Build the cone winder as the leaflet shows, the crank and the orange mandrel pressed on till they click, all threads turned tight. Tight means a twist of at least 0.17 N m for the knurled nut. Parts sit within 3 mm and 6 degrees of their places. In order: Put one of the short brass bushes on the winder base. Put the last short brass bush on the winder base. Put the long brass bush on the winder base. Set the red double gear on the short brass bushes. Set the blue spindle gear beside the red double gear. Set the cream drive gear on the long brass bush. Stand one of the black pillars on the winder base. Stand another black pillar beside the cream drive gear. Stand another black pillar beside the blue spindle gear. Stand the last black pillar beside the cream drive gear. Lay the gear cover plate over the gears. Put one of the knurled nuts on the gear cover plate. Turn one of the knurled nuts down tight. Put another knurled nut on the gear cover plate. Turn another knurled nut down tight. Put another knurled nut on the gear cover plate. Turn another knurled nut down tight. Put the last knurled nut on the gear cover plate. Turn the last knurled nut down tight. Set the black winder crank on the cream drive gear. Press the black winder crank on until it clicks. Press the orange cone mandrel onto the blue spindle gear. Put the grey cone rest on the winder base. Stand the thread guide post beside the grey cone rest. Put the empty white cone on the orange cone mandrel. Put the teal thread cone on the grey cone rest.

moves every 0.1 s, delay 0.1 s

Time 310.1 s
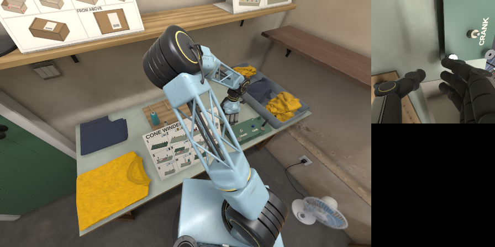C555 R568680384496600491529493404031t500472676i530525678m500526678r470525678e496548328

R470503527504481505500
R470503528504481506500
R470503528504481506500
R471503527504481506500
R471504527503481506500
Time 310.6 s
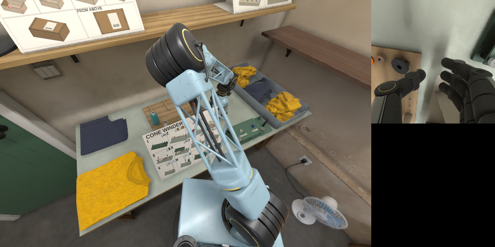C555 R552682399489599495560503420031t500472676i530525678m500526678r470525678e498547329

R471504528502482507500e506507511
R471503528502482507500
R470503528502481507500
R470504528501481507500
R472505527500482506500
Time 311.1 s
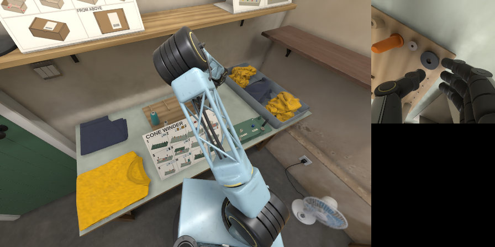C555 R536683414480598493583512445031t500472676i530525678m500526678r470525678e502551335

R475505523500484506500
R480504519500487505500e504513513
R485504515501491504500e502512511
R488504511501494503500
R493504506500496502500
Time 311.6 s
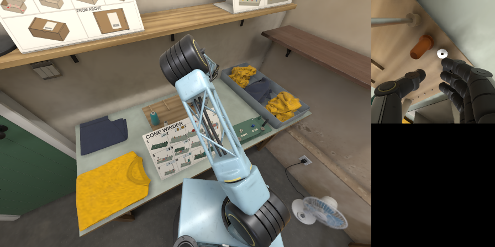C555 R525686424475596487592519467031t500472676i530525678m500526678r470525678e504558342

R497504503
R499502502
hold
hold
R500500500
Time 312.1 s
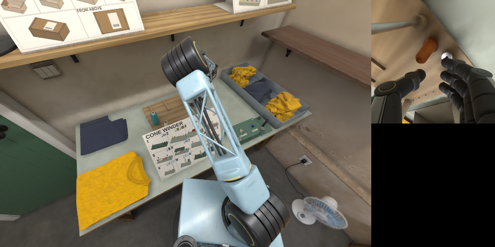C555 R524687426475596486593520469031t500472676i530525678m500526678r470525678e504560344

R500501500
R500503499
R500507498501501500500
R499510498
R499511498
R500508499
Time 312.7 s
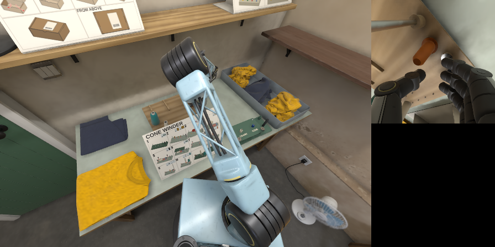C555 R524689425474596487593520468031t500472676i530525678m500526678r470525678e504561344

R500505499
R497504498i500505501
R494504497i500506502
R489503495i500507502
R487503494i500507503
